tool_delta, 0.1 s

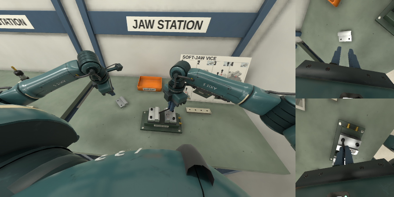R 120 399 319, 0 100 -3, 44 -2 -90, 5. L -188 347 390, 2 93 38, 34 35 -87, 24. Base. Head 20 46. Camera 521, 0 72 69, 100 0 0

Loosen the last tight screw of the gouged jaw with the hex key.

R501502501500500501495 L500500500
